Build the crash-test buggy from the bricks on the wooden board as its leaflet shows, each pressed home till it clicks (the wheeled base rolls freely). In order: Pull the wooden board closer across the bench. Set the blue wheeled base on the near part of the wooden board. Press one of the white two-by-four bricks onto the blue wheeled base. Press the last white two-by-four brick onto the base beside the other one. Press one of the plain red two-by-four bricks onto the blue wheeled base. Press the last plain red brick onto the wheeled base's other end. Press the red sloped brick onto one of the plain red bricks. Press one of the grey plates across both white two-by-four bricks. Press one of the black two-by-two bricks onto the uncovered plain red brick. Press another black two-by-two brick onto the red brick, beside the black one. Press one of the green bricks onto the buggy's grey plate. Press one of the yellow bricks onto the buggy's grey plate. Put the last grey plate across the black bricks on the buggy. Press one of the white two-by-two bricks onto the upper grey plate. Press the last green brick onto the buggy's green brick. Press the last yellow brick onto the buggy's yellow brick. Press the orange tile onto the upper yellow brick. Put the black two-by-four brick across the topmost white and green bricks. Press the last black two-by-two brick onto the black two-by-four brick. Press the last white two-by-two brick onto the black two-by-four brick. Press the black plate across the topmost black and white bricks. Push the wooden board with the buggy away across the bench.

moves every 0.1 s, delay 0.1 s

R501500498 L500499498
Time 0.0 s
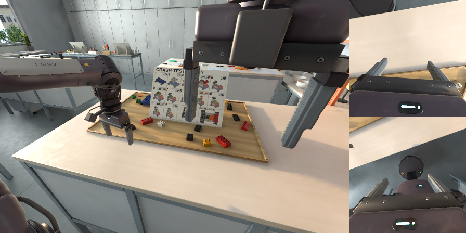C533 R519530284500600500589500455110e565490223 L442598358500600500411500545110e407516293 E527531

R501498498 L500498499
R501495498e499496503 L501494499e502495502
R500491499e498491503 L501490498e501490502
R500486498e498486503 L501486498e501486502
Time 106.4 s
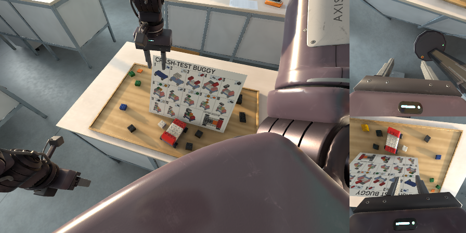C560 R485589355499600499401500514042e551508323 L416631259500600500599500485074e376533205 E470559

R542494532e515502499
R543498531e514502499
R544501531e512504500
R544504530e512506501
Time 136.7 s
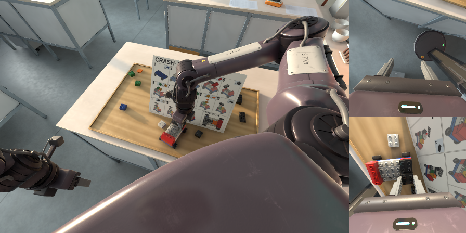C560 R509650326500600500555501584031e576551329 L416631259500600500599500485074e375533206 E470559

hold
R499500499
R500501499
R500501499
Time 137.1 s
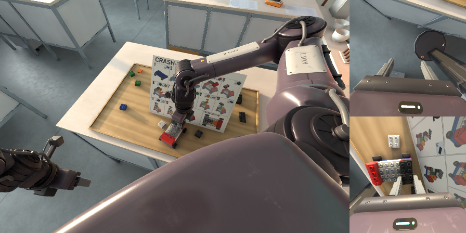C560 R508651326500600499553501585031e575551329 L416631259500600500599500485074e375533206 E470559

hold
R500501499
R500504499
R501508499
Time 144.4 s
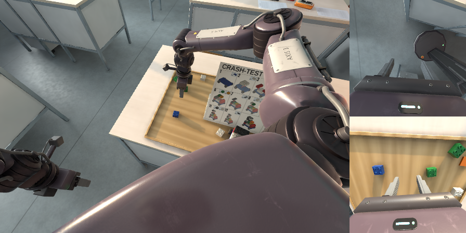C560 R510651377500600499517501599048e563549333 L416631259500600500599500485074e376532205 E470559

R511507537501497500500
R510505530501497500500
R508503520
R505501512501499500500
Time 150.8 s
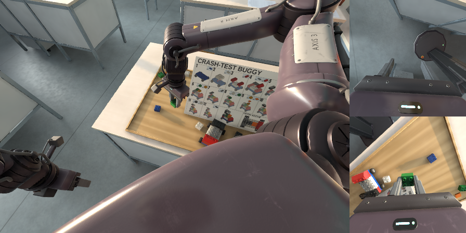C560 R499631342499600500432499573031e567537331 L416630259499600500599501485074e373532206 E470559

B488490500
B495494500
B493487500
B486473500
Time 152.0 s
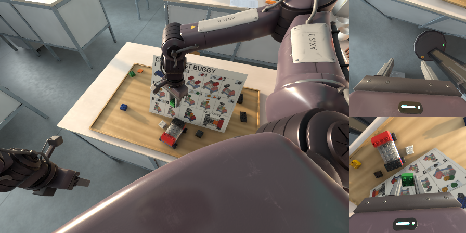C560 R498631342499600500432500573031e565536331 L415630260499600500599501485074e373532205 E470559

hold
hold
hold
hold
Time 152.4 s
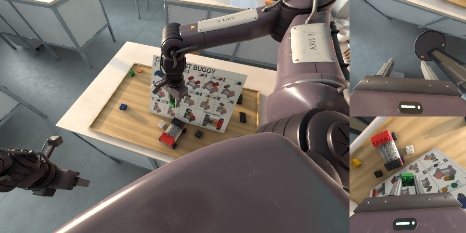C560 R499631342500600500432500573031e569536331 L416631259500600500599500485074e376532205 E470559

hold
hold
hold
hold
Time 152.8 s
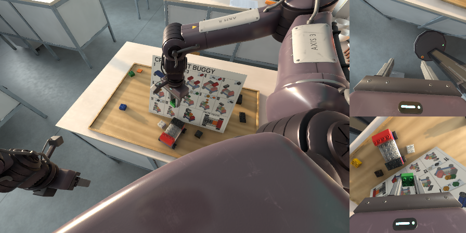C560 R499631342499600500432500573031e568536331 L416630259500600500599500485074e375532205 E470559

hold
R501503491500498500500
R501507482500495500500
R501511473500493500500
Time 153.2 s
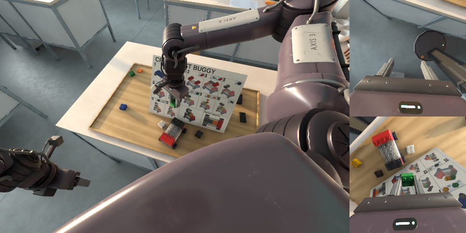C560 R500631340500600499431500572031e569537331 L416631259500600500599500485074e376532205 E470559

R501514467500491500500
R500516467500490501500
R500516469500491501500
R500516476500492500500
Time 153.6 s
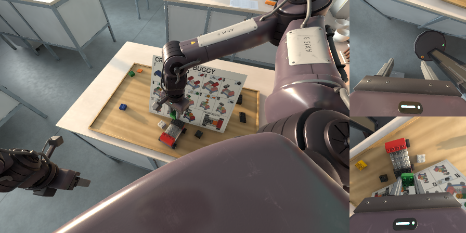C560 R499638328500600500422500563031e567540332 L416631259500600500599500485074e376532205 E470559

R501515485500493500500
R501512492500495500500e493503502
R501509496500497500500
hold
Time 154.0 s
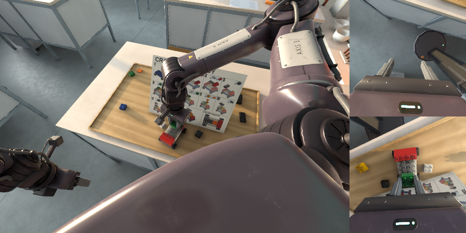C560 R499644321500600500416500554031e565542333 L416631259500600500599500485074e376532205 E470559

hold
hold
hold
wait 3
R501504500500499500500
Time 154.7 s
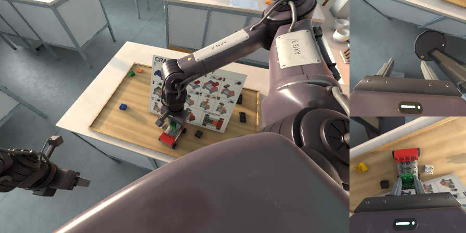C560 R499645320500600499416500554031e564542333 L416630259500600500599500485074e376532205 E470559

R500508500
R500508499
R500506499
R500503499501499501500
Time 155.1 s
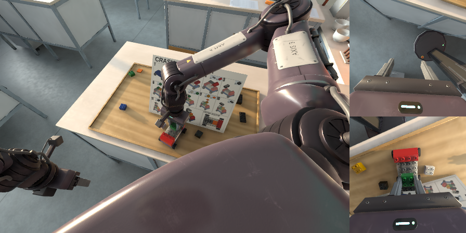C560 R499648320500600499415500553031e563544333 L416630259500600500599500485074e376532205 E470559

hold
R501500499500500500500
hold
hold
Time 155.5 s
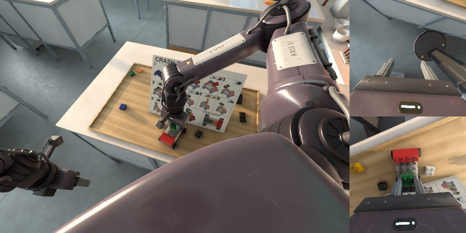C560 R499649321499600500415500552031e563544333 L416630259500600500599500485074e376532205 E470559

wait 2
R501500499
R501501500
R502502500
R502501500
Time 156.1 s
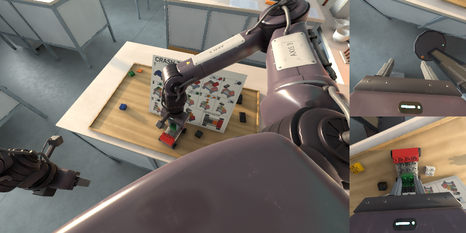C560 R499650321500600500415500552031e563545333 L416630259500600500599500485074e376532205 E470559

R501501500
R501502500
R501504499
R500506499
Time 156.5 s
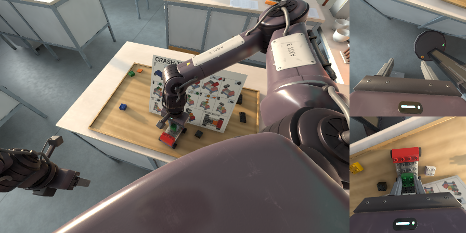C560 R500650321500600500415500552031e563545333 L416630259500600500599500485074e376532205 E470559

R500509499
R501509500
R501509500
hold
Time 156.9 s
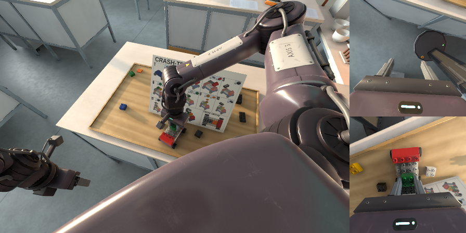C560 R499652322500600500415500552031e562546335 L416631260500600500599500485074e375532206 E470559

hold
hold
hold
hold
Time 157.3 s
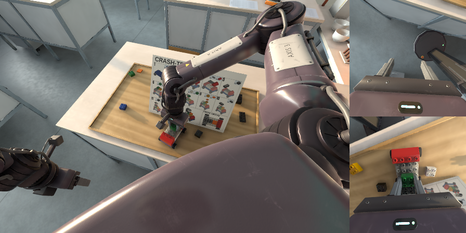C560 R499652322500600500415500552031e562546335 L416631260500600500599500485074e375532206 E470559

R500504500
R499502500500500500511
R499500500
hold
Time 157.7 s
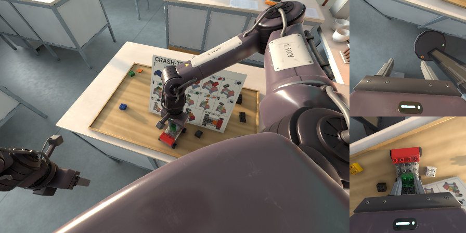C560 R499651321500600500415500552031e562546334 L416630260500600500599500485074e375532206 E470559

hold
hold
hold
hold
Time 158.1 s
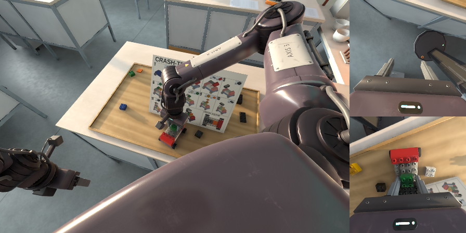C560 R499652321500600500415500552042e562546334 L416630259500600500599500485074e376532205 E470559

R501499499
hold
hold
R501487499
R501474500500500500495
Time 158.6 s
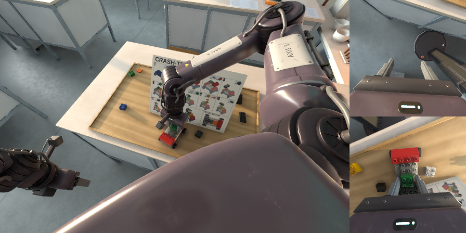C560 R499652321500600500415500552042e562546334 L416630259500600500599500485074e376532205 E470559

R502465506e508480496
R503460512501501500500
R504456519502501499500
R504456525501501498500e507475494
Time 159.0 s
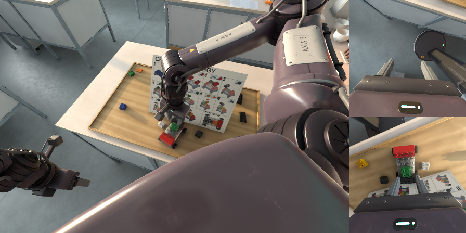C560 R499637324499600501415499553042e567538332 L416630259500600500599500485074e376532205 E470559

R505455528501501498500e503469492
R505455528502501498500e502466490
R506456528502501499500e501470489
R507456529502502499500e500472489
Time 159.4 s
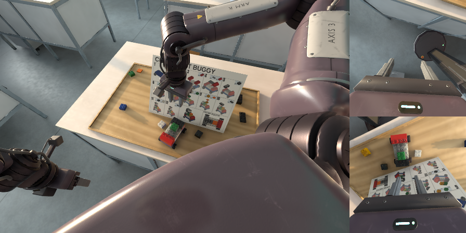C560 R501618336502600503416500554037e570526328 L416630259500600500599500485074e376532205 E470559

R512458530502502498500e499471487
R517461532502501498500e500474487
R522465534503501498500e504483489
R527470535503502498500e504486490
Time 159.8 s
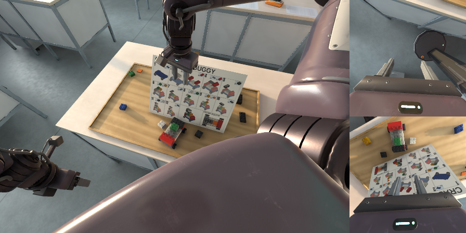C560 R506599350504600505417500556037e572514322 L416631259500600500599500485074e376532205 E470559

R532477535502502498500e504487490
R536482535502501498500e505492492
R539487534503501499500e507498495
R542492533503501499500
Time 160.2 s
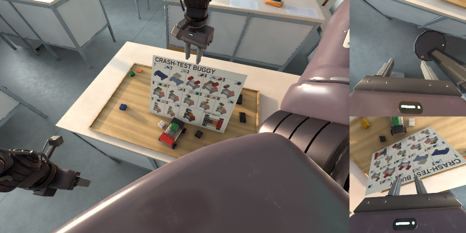C560 R519589366506599509418500558037e575509317 L416631259500600500599500485074e376532205 E470559

R544497531502501498500
R544501530502502498500
R544507528503502498500
R545514525503501497500
